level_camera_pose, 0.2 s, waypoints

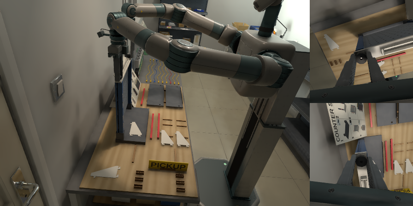R -130 432 1240, 0 100 0, 95 0 -32, 28. L -145 433 919, 0 100 0, 19 0 98, 28. Base. Camera 861, 4 53 85, 100 -7 0
R467608560500600500595500468028 L464608480500600500519500598028 B500500500

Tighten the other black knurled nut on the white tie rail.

R467608560500600500572500430000 L464608480500600500559500580000
